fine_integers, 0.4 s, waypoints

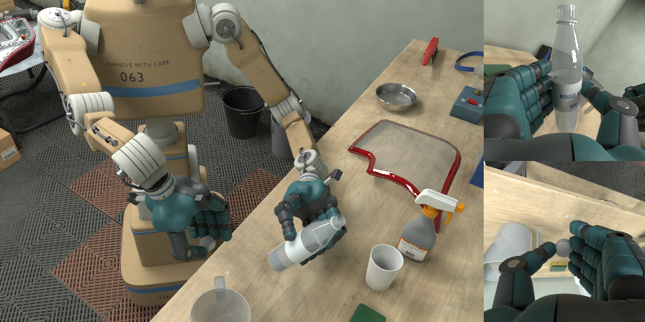R 685 118 164, 5 39 -92, -88 46 15, 22, tips 0 -28 180, 43 19 184, 14 19 184, -14 19 184, -43 19 184. L 702 344 136, 94 -32 6, -30 -77 57, 48, tips 0 41 179, 43 -32 183, 14 -32 183, -14 -32 183, -43 -32 183. Camera 1255 111 928, -72 11 -68, 15 99 0
68477,11811,16429,-14484,24660,4639,2177,0,-2835,17967,4273,1920,18357,1424,1926,18359,-1425,1927,18359,-4273,1914,18354,70216,34377,13602,17815,2478,16989,4751,0,4137,17935,4273,-3194,18286,1424,-3194,18286,-1424,-3194,18286,-4273,-3194,18286

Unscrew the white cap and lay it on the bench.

69031,13089,10914,-10626,26546,5281,727,0,-245,16973,4273,654,17871,1424,559,17772,-1424,569,17875,-4273,648,17869,70744,40102,12716,17246,4963,15437,3278,0,1692,17295,4273,-2164,18041,1424,-2164,18041,-1424,-2165,18041,-4273,-2165,18041
